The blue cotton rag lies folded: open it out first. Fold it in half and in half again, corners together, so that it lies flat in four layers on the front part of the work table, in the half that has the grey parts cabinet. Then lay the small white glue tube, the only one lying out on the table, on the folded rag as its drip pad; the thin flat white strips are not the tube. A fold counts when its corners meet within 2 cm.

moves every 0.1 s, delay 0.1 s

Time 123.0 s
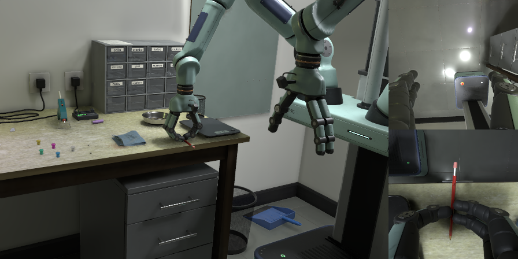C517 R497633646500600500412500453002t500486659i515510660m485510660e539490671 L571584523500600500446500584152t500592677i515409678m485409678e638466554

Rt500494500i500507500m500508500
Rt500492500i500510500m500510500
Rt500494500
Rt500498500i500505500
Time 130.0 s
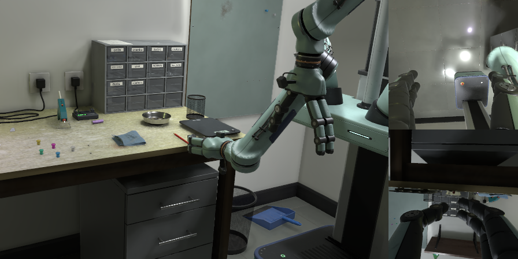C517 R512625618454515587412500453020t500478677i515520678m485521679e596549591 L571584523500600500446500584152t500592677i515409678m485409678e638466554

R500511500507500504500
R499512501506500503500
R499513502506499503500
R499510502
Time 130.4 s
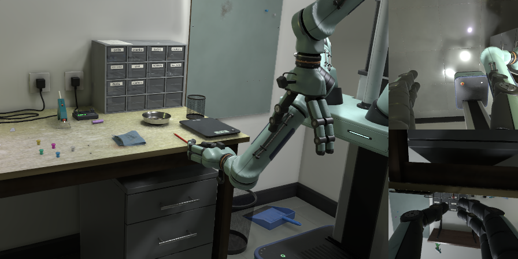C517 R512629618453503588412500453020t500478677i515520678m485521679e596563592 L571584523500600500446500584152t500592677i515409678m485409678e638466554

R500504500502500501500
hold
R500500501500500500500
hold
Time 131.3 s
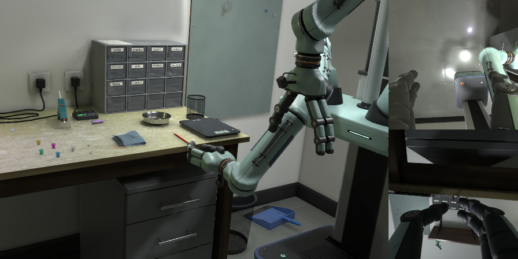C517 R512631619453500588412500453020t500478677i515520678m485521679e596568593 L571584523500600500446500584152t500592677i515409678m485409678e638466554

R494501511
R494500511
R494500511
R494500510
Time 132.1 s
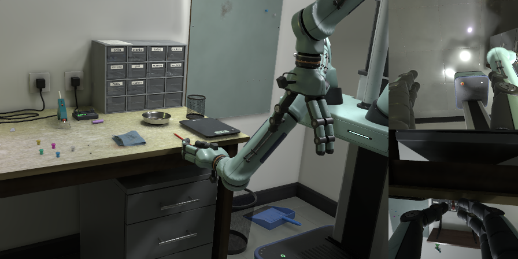C517 R507631627453500588412500453020t500478677i515520678m485521679e593565593 L571584523500600500446500584152t500592677i515409678m485409678e638466554

hold
Rt500502499m500498499
Rt500505499i500496500m500494499
R500499500t500506500
Ri500496500m500495500
Rt500504500i500495500m500496500
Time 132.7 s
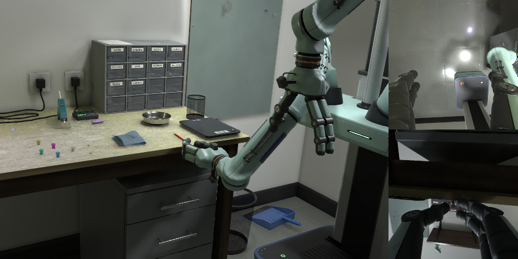C517 R507631627453500588412500453013t500482676i515518678m485517678e593565593 L571584523500600500446500584152t500592677i515409678m485409678e638466554

Rt500505500m500496500
Rt500505500i500495500m500495500
Rt500505500i500495500m500496500
Rt500505500i500495500m500496500
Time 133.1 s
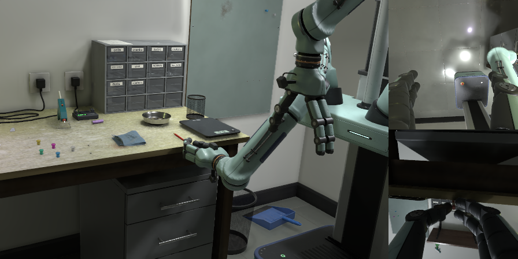C517 R507631627453500588412500453003t500487677i515513678m485512678e593565593 L571584523500600500446500584152t500592677i515409678m485409678e638466554

Rt500501500i500499500m500500499
Rt500503498i500497498m500499499
Rt500506496i500495497m500497498
hold
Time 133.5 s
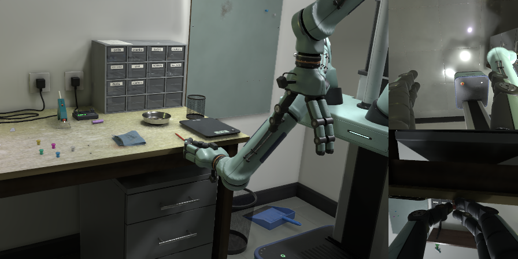C517 R507631627453500588412500453000t500489677i515512679m485509677e593565593 L571584523500600500446500584152t500592677i515409678m485409678e638466554

Rt500507498i500494498m500496499
Rt500511496i500489496m500493498
Rt500516492i500484493m500490495
hold
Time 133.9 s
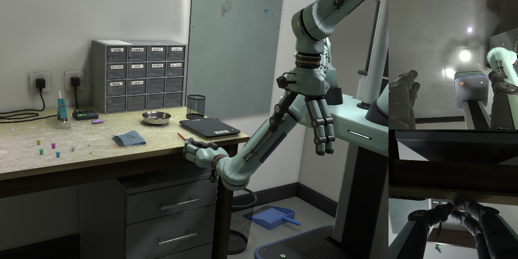C517 R507631627453500588412500453000t500492676i515512678m485506676e593565593 L571584523500600500446500584152t500592677i515409678m485409678e638466554

Rt500515492i500482493m500491496
R500497500
R500494500t500514493i500482492
R500492500
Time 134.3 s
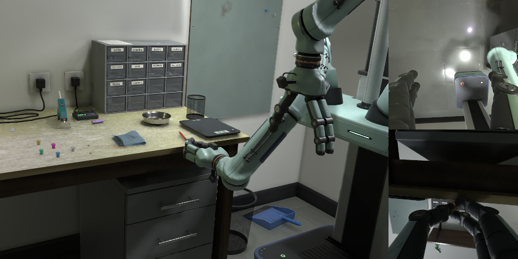C517 R507631627453500588412500453000t500493675i515512678m485504675e593565593 L571584523500600500446500584152t500592677i515409678m485409678e638466554

R500492500
R500494500
hold
hold
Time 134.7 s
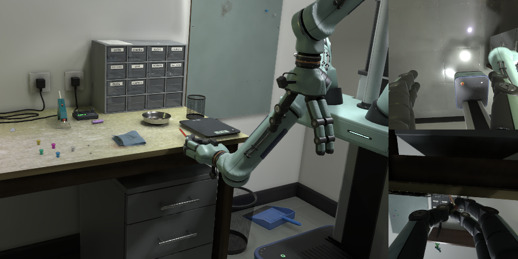C517 R507628627453500588412500453000t500493675i515512678m485504675e594562593 L571584523500600500446500584152t500592677i515409678m485409678e638466554

hold
R499492501
R498483501
R497478502
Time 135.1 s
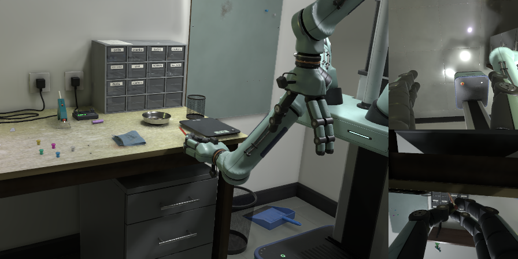C517 R507625628453500588412500453000t500493675i515512678m485504675e594561592 L571584523500600500446500584152t500592677i515409678m485409678e638466554

R497477503
R495478504499498500500
R492479506498496499500
R489480508498494498500
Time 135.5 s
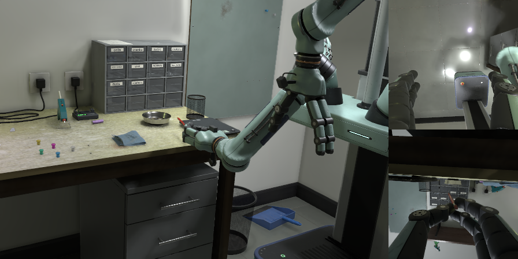C517 R505616629451501587413500451000t500493675i515512678m485503675e595552591 L571584523500600500446500584152t500592677i515409678m485409678e638466554

R488482510497493498500
R489485510497493498500
R490487508498493498500
R494492505499496499500
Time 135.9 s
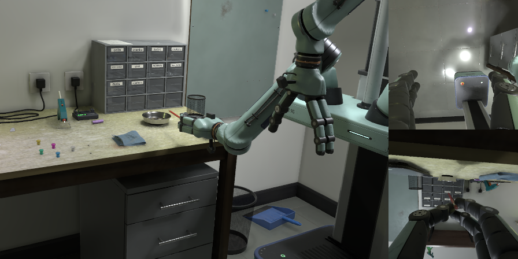C517 R500609633444506582417500444000t500493675i515512678m485503675e597540591 L571584523500600500446500584152t500592677i515409678m485409678e638466554

hold
hold
Ri500481491
R499499500499500500500
R492496500496499500500
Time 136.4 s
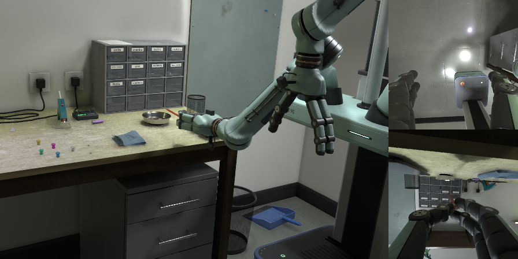C517 R499607634441507580419500441000t500493675i515512678m485503675e598537591 L571584523500600500446500584152t500592677i515409678m485409678e638466554

R484492501492499500500t500513494
R476488502488499501500
R470486502485499501500
R467484502484498500500
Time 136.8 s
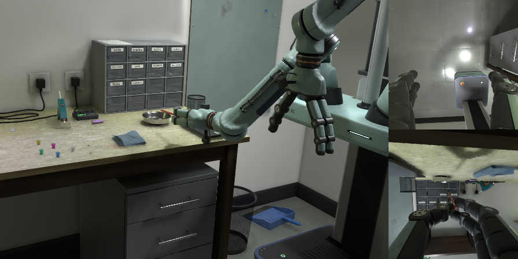C517 R492605634440515578420493440000t500493675i515511678m485503675e594530593 L571584523500600500446500584152t500592677i515409678m485409678e638466554

R467484502484498500500
R468484503483498500500
R467484502483497501500
R467484502484497501500
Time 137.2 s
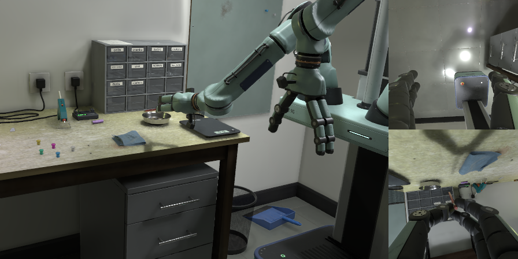C517 R480599635438530573421480442000t500492676i515511678m485503675e585516600 L571584523500600500446500584152t500592677i515409678m485409678e638466554

R467484502484498500500
R467484502483498500500
R467484503483498500500
R467485503484498501500
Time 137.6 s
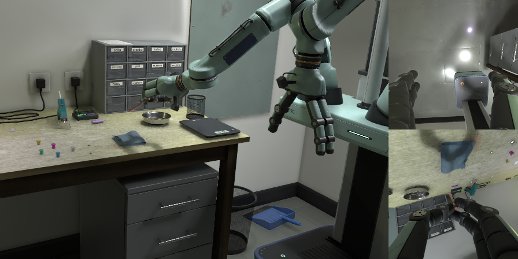C517 R465593636436546562423465446000t500492676i515511678m485503675e576503611 L571584523500600500446500584152t500592677i515409678m485409678e638466554

R467485503484497501500
R467486503484497501500
R466487503483498500500
R464487503483498500500
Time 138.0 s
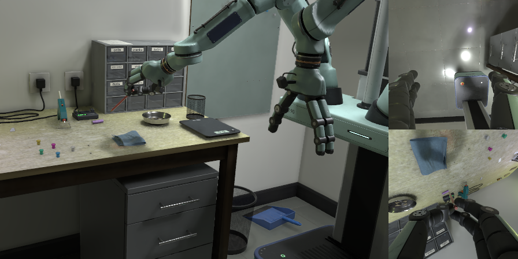C517 R449586638433559545426450455000t500492676i515511678m485503675e567494623 L571584523500600500446500584152t500592677i515409678m485409678e638466554

R464487505484498501500
R464488505484498504500
R464489505485499506500
R464490505486500507500
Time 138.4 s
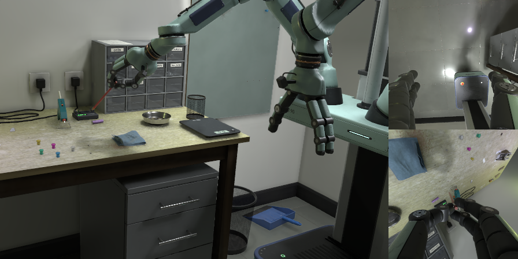C517 R434581640430566529428438467000t500492676i515511678m485503675e556490637 L571584523500600500446500584152t500592677i515409678m485409678e638466554

R463491505486501509500
R462492505486501510500
R462493505486501509500
R462494505486501509500
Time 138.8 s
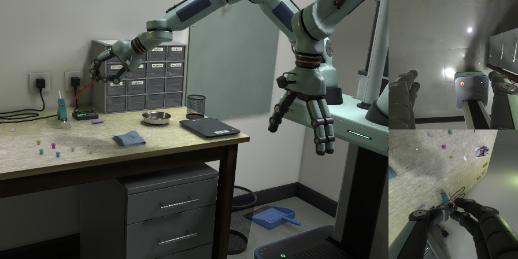C517 R420577642424562518435426481000t500492676i515511678m485503675e549493643 L571584523500600500446500584152t500592677i515409678m485409678e638466554

R461494506486501510500
R460494505487501510500i500480491
R460494505487501510500
R460495505486501510500
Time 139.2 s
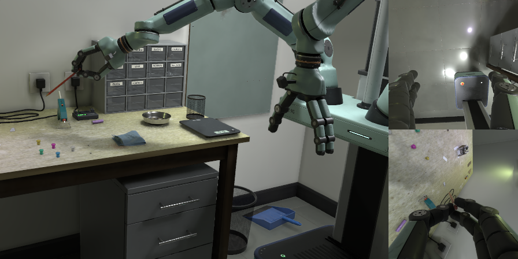C517 R403574645416553508446416498000t500492676i515511678m485503675e541501647 L571584523500600500446500584152t500592677i515409678m485409678e638466554

R460495505486501510500
R460495505486501510500
R461496505487501509500
R468497504489501508500
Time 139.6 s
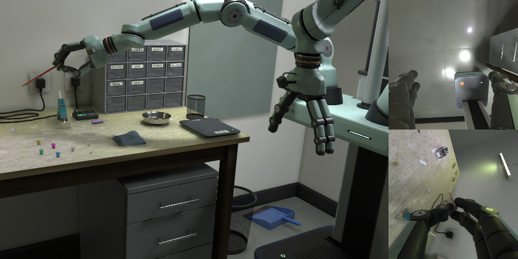C517 R385570648409542501459410516000t500492676i515511678m485503675e531515653 L571584523500600500446500584152t500592677i515409678m485409678e638466554

R477498502492501506500
R488499499
hold
hold
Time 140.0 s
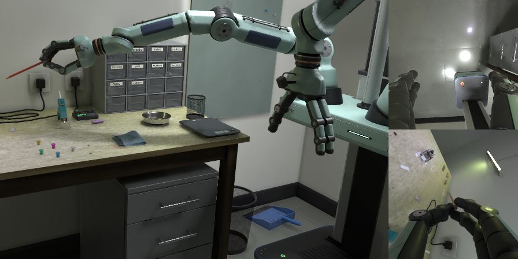C517 R373568650405532498469410529000t500492676i515511678m485503675e525527660 L571584523500600500446500584152t500592677i515409678m485409678e638466554

R500501499
hold
R500504500e500504499 L500503500e501504498
R500508500499500501500e500509499 L500509500e501509498
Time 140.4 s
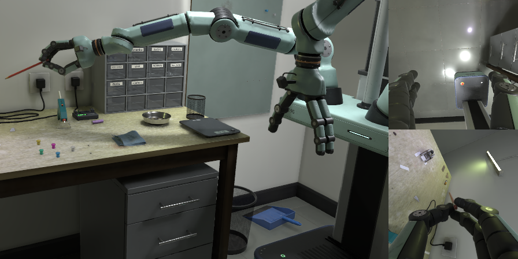C517 R373569649405532498469410529000t500492676i515511678m485503675e525527660 L571584523500600500446500584152t500592677i515409678m485409678e638466554

R500515499e500516499 L500515499e501516499
R500520500500500500500e500520500 L500520500e501520499
R500525500e500524499 L500525500e499522499
R500525500e500525498 L500526500e498522499
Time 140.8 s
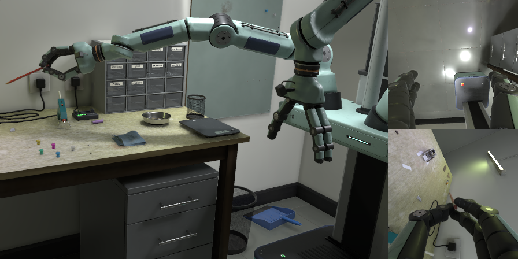C517 R373575649405532497469410530000t500492676i515511678m485503675e525534659 L571590523500600500446500584152t500592677i515409678m485409678e639472554

R500523500e500523499 L500523500e499521500
R500520500e500521500 L500520500e501520500
R500520500e500520500 L500519500e501520500
R500519500t500513494i500480490e500520500 L500519500e501520501
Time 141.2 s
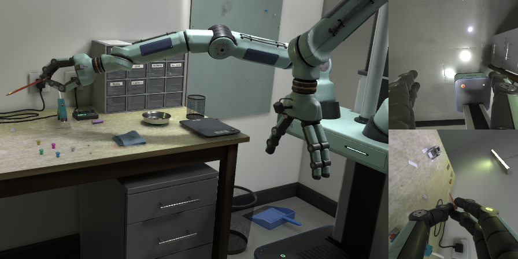C517 R373585649405532498469410530000t500492676i515511678m485503675e525544659 L571601523500600500446500584152t500592677i515409678m485409678e638482553

R500521500e500521500 L500521500e500521501
R500521500e500521500 L500521500e500521500
R500521500e500520500 L500521500e500520500
R500519500e500519500 L500520500e500520500
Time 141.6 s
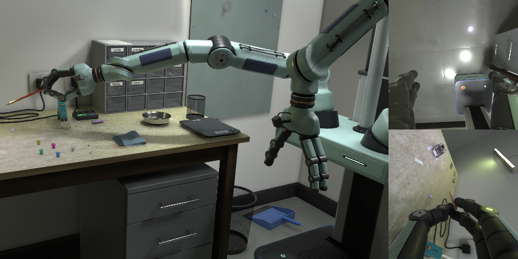C517 R373594649405532498469410530000t500492676i515511678m485503675e525553659 L571610523500600500446500584152t500592677i515409678m485409678e638491554

R501518500e500519500 L501518500e501520500
R500519500e500520500 L500519500e501520500
R500519500e500520500 L500519500e500520500
R500519501e500520500 L500519500e500520500
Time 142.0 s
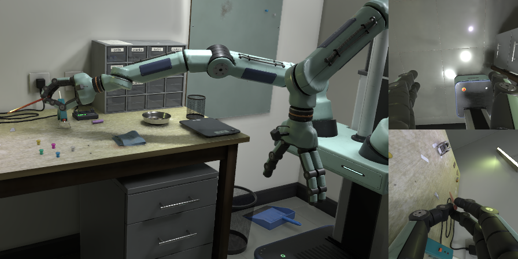C517 R373603649405532497469410530000t500492676i515511678m485503675e525561659 L571618523500600500446500584152t500592677i515409678m485409678e638499554

R500516500e500518501 L500516500e502519501
R500510500e500513502 L500511500e503515501
R500504500
hold
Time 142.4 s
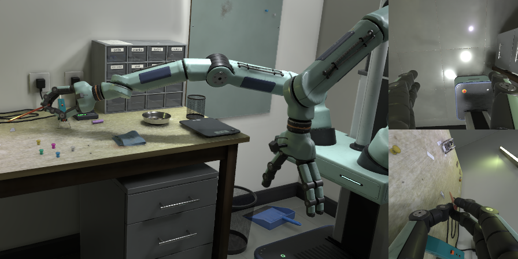C517 R372610649405532498469410530000t500492676i515511678m485503675e525569659 L571625522500600500446500584152t500592677i515409678m485409678e639507554

hold
hold
hold
R499505501
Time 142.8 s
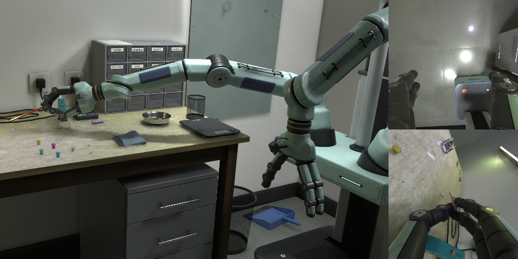C517 R373610649405532497469410530000t500492676i515511678m485503675e525569659 L571625522500600500446500584152t500592677i515409678m485409678e639507554

R498511501500500499500
R497513502
R498509502
R499507501501500499500
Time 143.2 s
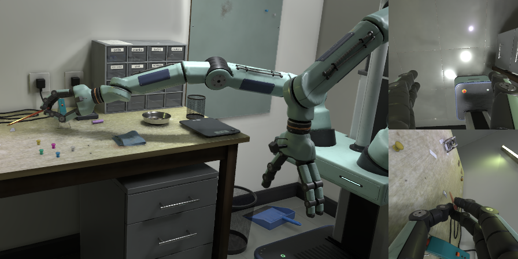C517 R372613650405533498468410530000t500492676i515511678m485503675e524572661 L571625523500600500446500584152t500592677i515409678m485409678e639507554

R500506499
R501504500
R502502500500500499500
R503498501500500498500
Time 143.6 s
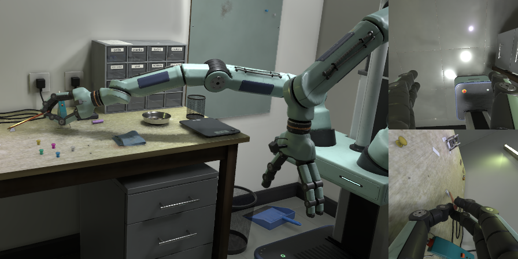C517 R372616650406533498467410529000t500492676i515511678m485503675e524574661 L571625523500600500446500584152t500592677i515409678m485409678e639507554

R505496501500500497500
R506496501500500496500
R506495500500500496500
R506496501500500497500
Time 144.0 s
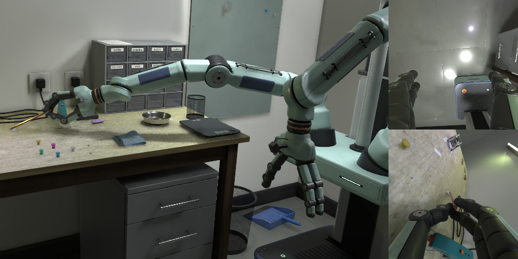C517 R373615650407537498464411529000t500492676i515511678m485503675e524569663 L571625522500600500446500584152t500592677i515409678m485409678e639507554

R506495500500500497500
R506495500500500496500
R505496501500500496500
R504498501
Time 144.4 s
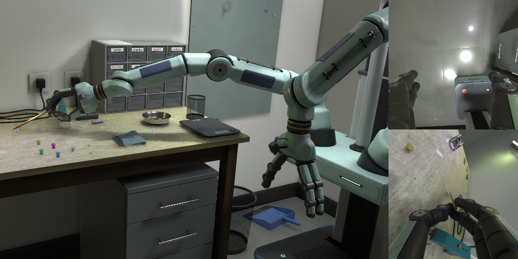C517 R376613650409542498460413529000t500492676i515511678m485503675e525564665 L571625522500600500446500584152t500592677i515409678m485409678e639507554

hold
hold
hold
hold
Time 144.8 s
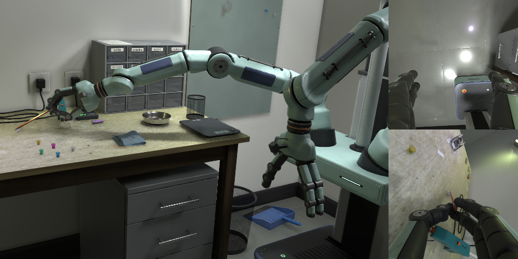C517 R377612650410543498458414529000t500492676i515511678m485503675e525562666 L571625522500600500446500584152t500592677i515409678m485409678e639507554

Rt500513494i500479489
hold
hold
R504500499
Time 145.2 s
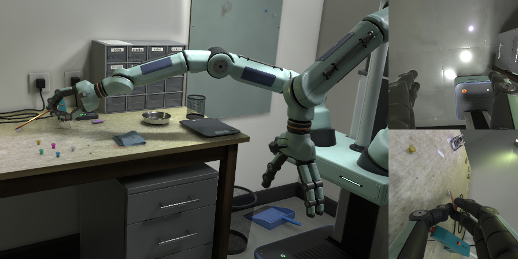C517 R377613650410543498458414529000t500492676i515511677m485503675e525562666 L571625523500600500446500584152t500592677i515409678m485409678e639507554

R508500500
R510498500501501500500
R511498500
R511500499500501500500
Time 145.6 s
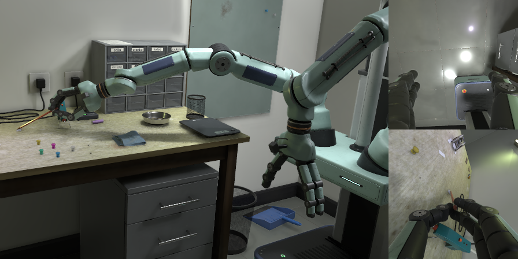C517 R380613650410543499458414529000t500492676i515510677m485503675e527558663 L571625523500600500446500584152t500592677i515409678m485409678e639507554

R511500501
R510500501500501499500
R510499500
R510499499500501500500
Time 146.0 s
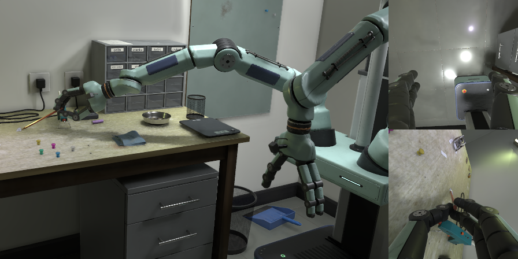C517 R384612650410544499458414530000t500492676i515510677m485503675e531553658 L571625522500600500446500584152t500592677i515409678m485409678e639508554

R509499500500502500500
R506500500
hold
hold
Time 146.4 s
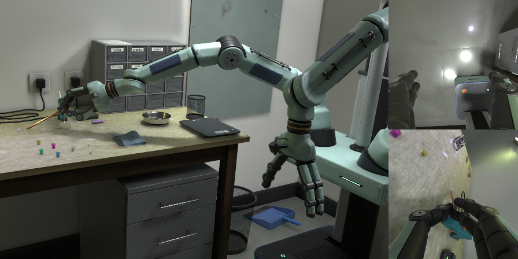C517 R388612650410544501458414530000t500492676i515510677m485503675e534551653 L571625522500600500446500584152t500592677i515409678m485409678e639507554

hold
R496493502501499499500
R491488503
R485490505500498500500
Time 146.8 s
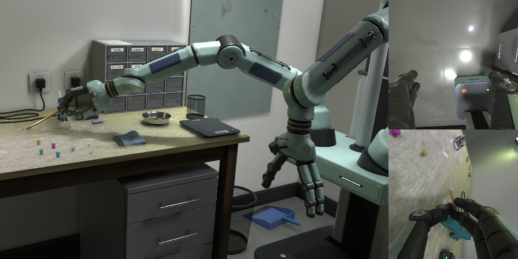C517 R387610651410545501458414530000t500492676i515510677m485503675e533550655 L571626522500600500446500584152t500592677i515409678m485409678e639507554

R482498503500497500500
R480500504500497500500
R481500504499497501500
R486501503e487520521
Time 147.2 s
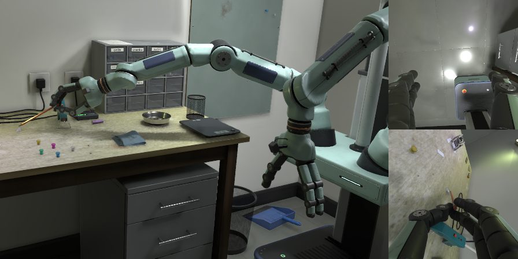C517 R380609652411545498456414528000t500492676i515510677m485503675e527555666 L571625523500600500446500584152t500592677i515409678m485409678e639507554

R491503502500499500500e491516515
R495503501e495511507
R498504500500499499500e497508503
R498506500
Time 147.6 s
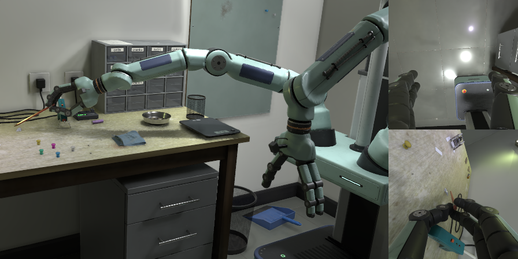C517 R376610653411545497456414527000t500492676i515510677m485503675e523562673 L571625523500600500446500584152t500592677i515409678m485409678e639507554

R499505500
R500503499500500499500
R502499500500500498500
R503497501500500497500
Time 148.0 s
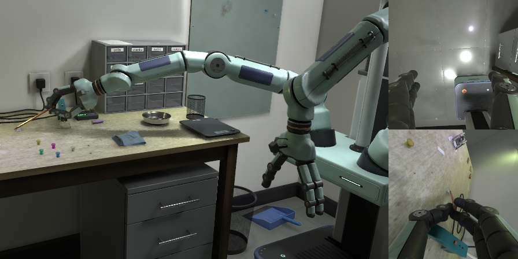C517 R375612653411546496455415527000t500492676i515510677m485503675e523565673 L571625523500600500446500584152t500592677i515409678m485409678e639508554

R504496501500500496500
R505496501500500496500
R505496501501500497500
R505495501501500497500
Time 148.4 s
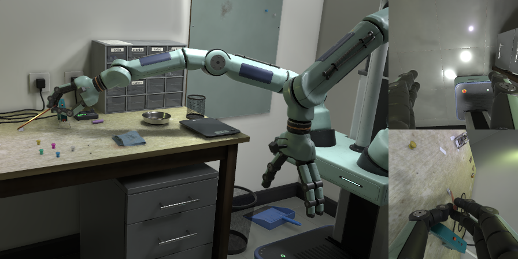C517 R377611654414551496450418527000t500492676i515510677m485503675e523563675 L571625523500600500446500584152t500592677i515409678m485409678e639508554

R505495500500500496500
R505496501500500496500
R505496501500500497500
R505496501500500497500
